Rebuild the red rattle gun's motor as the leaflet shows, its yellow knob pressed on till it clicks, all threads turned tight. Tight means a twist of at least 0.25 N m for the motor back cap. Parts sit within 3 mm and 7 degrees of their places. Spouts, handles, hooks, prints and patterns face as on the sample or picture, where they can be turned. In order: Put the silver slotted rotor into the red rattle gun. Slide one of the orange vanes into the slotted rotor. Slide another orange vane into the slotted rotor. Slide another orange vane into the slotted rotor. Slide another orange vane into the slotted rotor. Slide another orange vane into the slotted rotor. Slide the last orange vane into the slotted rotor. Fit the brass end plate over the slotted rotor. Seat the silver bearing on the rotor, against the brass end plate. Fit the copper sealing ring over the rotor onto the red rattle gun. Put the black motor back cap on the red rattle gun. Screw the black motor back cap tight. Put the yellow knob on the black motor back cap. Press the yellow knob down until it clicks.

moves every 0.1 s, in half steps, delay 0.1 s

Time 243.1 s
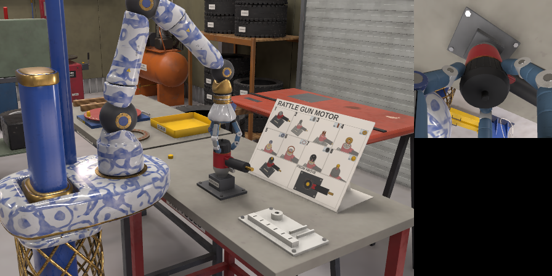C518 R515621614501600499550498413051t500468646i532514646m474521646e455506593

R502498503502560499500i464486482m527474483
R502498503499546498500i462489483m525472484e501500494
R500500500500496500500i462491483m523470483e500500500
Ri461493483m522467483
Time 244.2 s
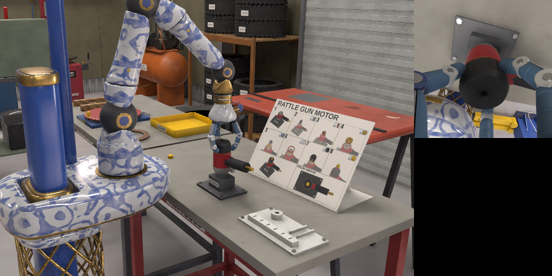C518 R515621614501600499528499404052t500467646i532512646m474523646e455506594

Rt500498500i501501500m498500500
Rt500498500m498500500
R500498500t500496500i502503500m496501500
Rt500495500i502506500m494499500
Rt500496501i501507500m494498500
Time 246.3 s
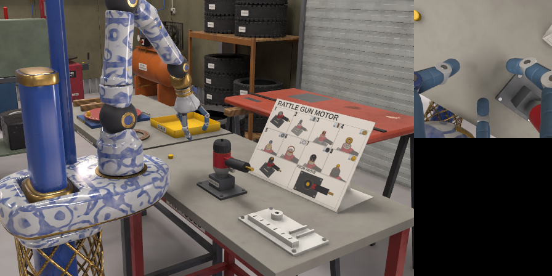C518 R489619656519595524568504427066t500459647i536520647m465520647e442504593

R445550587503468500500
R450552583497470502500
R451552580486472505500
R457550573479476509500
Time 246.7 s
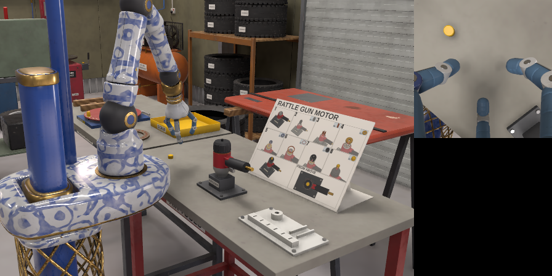C518 R478629674513595527583504444066t500459647i536520647m465520647e450508608

R466548561473478511500
R470550553471480512500
R472556552472482509500
R477556540479486506500
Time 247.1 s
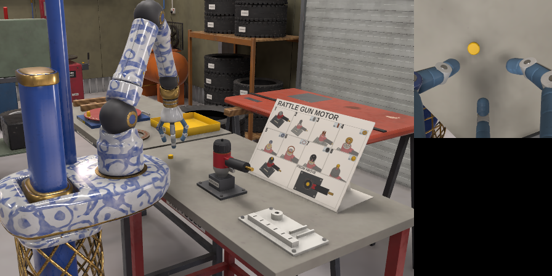C518 R469640687503599510591501458066t500459647i536520647m465520647e457518627

R487552522490490503500
R495532506498494501500
R498512501
hold
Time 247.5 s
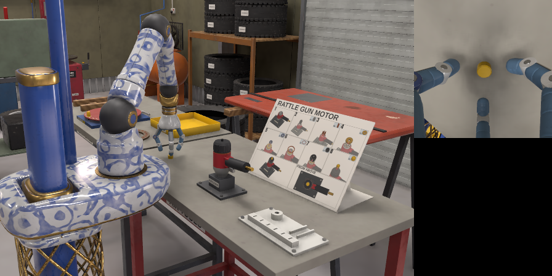C518 R466650692500600499594499465066t500459647i536520647m465520647e460528638

R500500500
Rt500502500i498500500m501499500
R502504499t500507500i493497500m506496500
R502510499t500512500i489494500m510494500
R503514500t500512500i490494500m511494500
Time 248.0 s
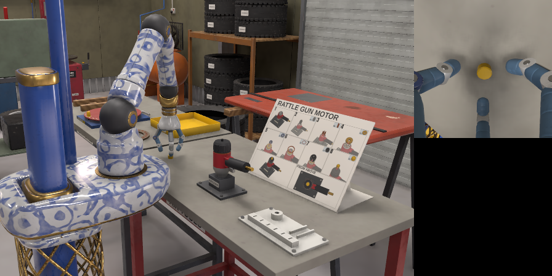C518 R466651693500600500594500465062t500461647i534520647m466519647e460528639

R503514500t500512500i490494500m511494500
R503514500t500505499i493496498m507496498
R502512499t500501500i499499500m501499500
R500510500t500501500i499499500m501499500
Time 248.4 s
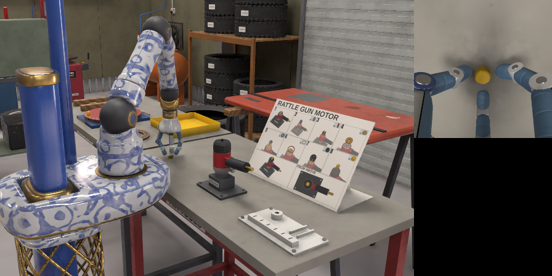C518 R467654693500600500594500465034t500476646i522513646m478512646e460529640

R499508498t500511496i488493495m512493495
Rt500501500i500500501m501500500
R500502500t500503500i496498499m504498499
Rt500496502i504502502m495503502
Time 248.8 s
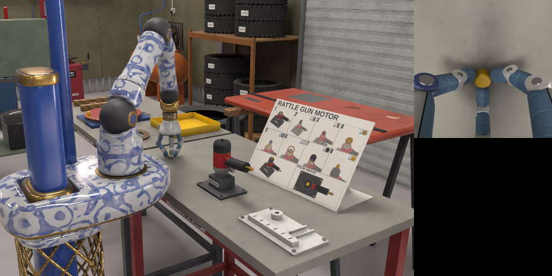C518 R466656693500600500594500465021t500481644i516509644m485509644e461530641

Ri502501501
Rt500500501i501500501m499501501
Rt500504501i497498501m502499501
Rt500505500
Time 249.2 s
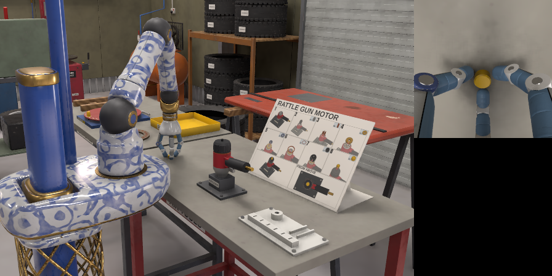C518 R466656693500600500594500465028t500478647i519511646m481511646e461531641

Rt500506500i496498500m504498500
Rt500506500i495497500m504497500
Rt500505500i495497500m504497500
Rt500502498i496498498m503498498
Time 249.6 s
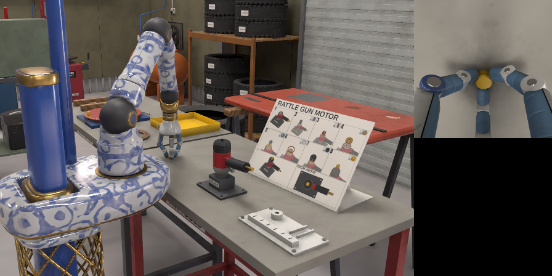C518 R466656693500600500594500465019t500484647i515509647m484509647e461530641

Rt500505496i492496495m507496495
Rt500508495i489493493m511494494
Rt500509496
hold
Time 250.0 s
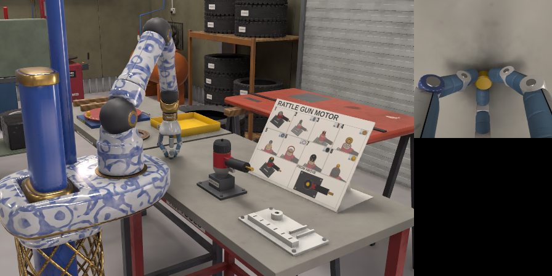C518 R466656693500600500594500466017t500485646i514508646m484509646e461530641

hold
R500478497
R504456492504500499500
R512438476512500496500
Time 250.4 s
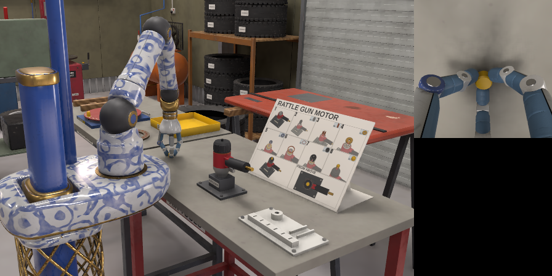C518 R467653692500600500594500466017t500485646i514508646m485509646e460530640

R523434460522500493500
R530436447530500490500
R534442442530500487500
R537444437526500485500
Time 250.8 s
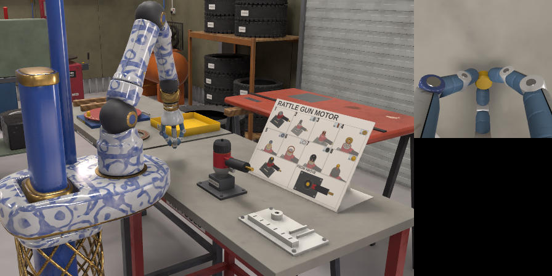C518 R472640684506598518594500466017t500485646i514508646m485509646e457517625

R542442430519500485500
R546442425507502490500
R549442422500502493500
R549446422494502495500
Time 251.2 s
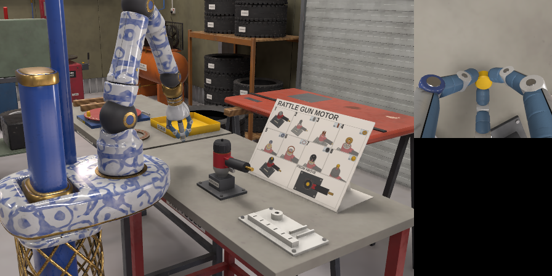C518 R481628670515595529594496465017t500485646i514508646m485509646e450507605

R548450421491502494500
R549450420491502494500
R551452418492502493500
R553454417491502494500
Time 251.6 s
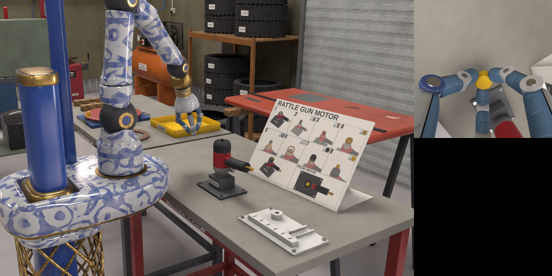C518 R491617653520595525593490464017t500485646i514508646m485509646e441504592

R553456417489502496500
R554460419487502500500t500507497m511495495
R555462418484500505500
R555468420478500514500
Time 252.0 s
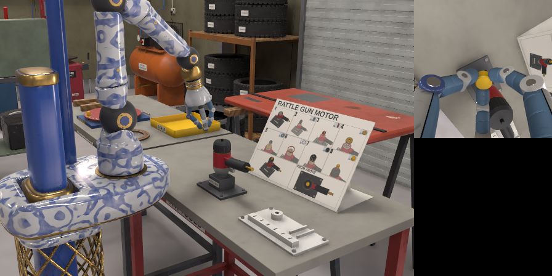C518 R502608635522596518592486464017t500485646i514508646m485509646e433504585

R553476427475502524500
R553488427478502527500
R549500432482500526500
R535518451488500517500
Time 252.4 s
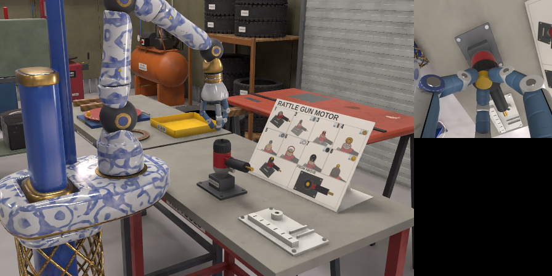C518 R512604619506600504594496465017t500485646i514508646m485509646e440504587

R518532474493500508500
R506526491
hold
hold
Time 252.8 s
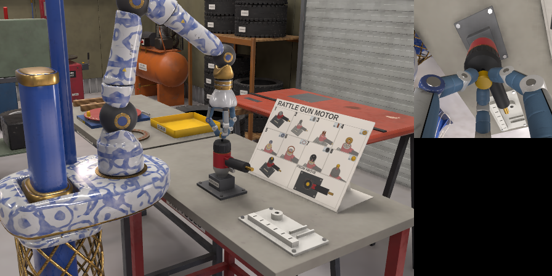C518 R516609613500600500594500466017t500485646i514508646m485509646e449505590

hold
hold
R498504501498500501500
R498508501497500502500
R500512503
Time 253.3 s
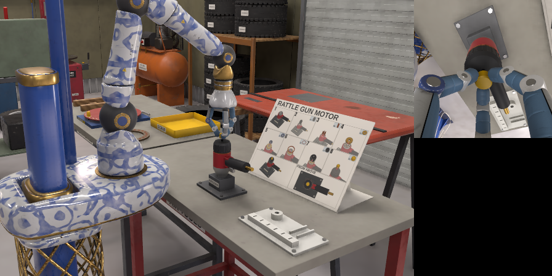C518 R515610614500600499594500466017t500485646i514508646m485509646e450505590

R500512503
R500510500
R500510500
hold
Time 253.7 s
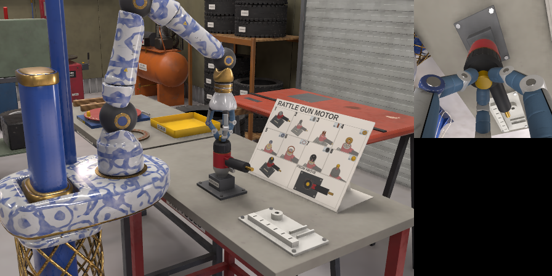C518 R515612614499600498594500465017t500485646i514508646m485509646e451505591

hold
hold
Rt500506497i492496496m508497496
R500498500t500502499i497499499m503499499
Rt500499500i501500500m499500500
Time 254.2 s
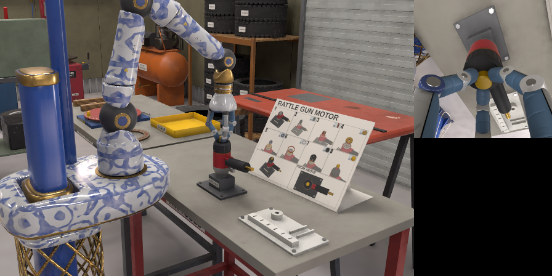C518 R515612614499600498594500465017t500485646i514508646m485509646e452505591

R500498500t500499500i501500500m499501500
Rt500498500i501501500m499501500
Rt500498500i502501500m498501500
Rt500494500i504503500m496502500
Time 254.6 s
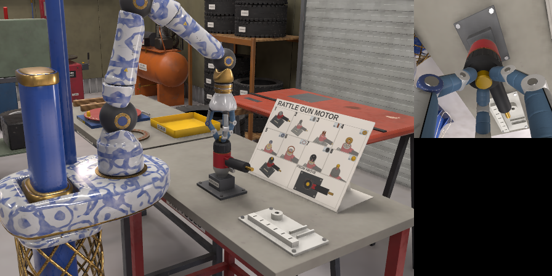C518 R515612614499600498594500465021t500482646i516509647m483510646e452505591

hold
R500498500m498501500
R500492497502500499500
R500484497503500498500
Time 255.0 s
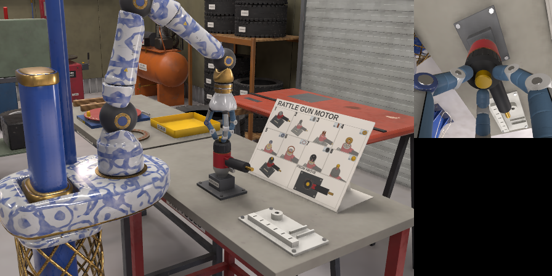C518 R515612614499600498594500466030t500477647i520511647m480512646e451505591

R500480497
R500480500
R501486502
hold
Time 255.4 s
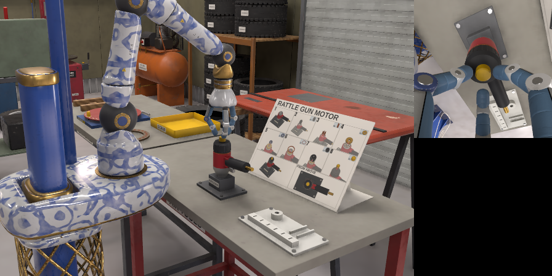C518 R515608614501600500594499465030t500477647i520511647m480512646e449505590

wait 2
R500502500t500505500i495497500m504498500
hold
R500502500t500505500i495497500m504498500
R500502500t500505500i495497500m504498500
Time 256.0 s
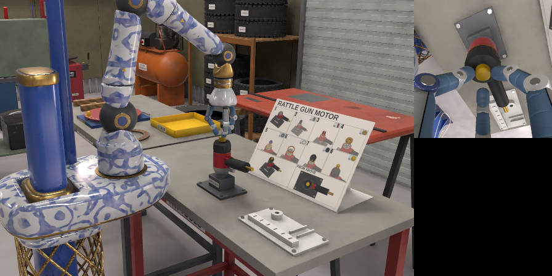C518 R515608614500600500594499465024t500480647i517510647m482510646e449505590

R499504498t500505500i495497500m504498500
Rt500505500i495497499m504498500
R502504499t500505500i495497499m504497500
R502504499t500504500m504497500
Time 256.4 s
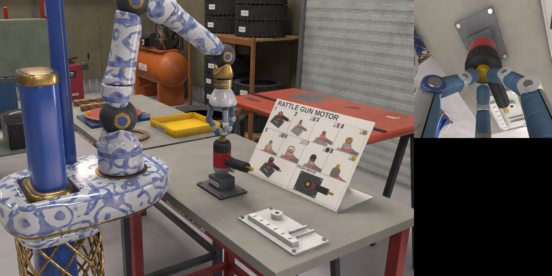C518 R515609614500600500594500465013t500486647i512506647m487508647e449505590

R500508500i498499500m504497500
R500512500t500507497i492495496m509495496
R500518500t500513493i485491491m516491490
R500524500t500508496i491495495m510494493
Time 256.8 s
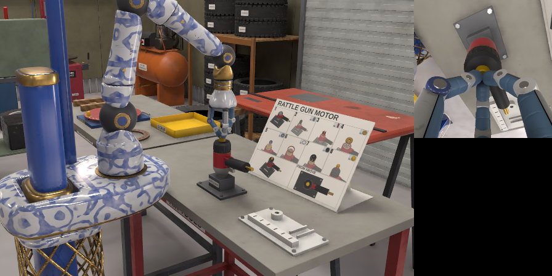C518 R515609614501600500594499465004t500490646i506504645m490506647e450505590

R503526500t500505498i498499499m506496496
R503528500
R504528499
hold
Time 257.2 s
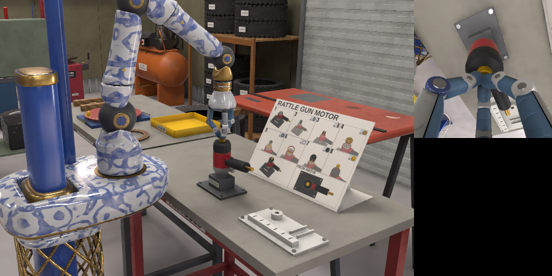C518 R515610614501600500594500466000t500492645i503503643m491508646e450505590

hold
R506518501t500501500i502499501m503496498
R506508501t500487502i514507503m491503500
R506496501t500472502i528515504m478511501
R501486502t500469502i531517503m474514501
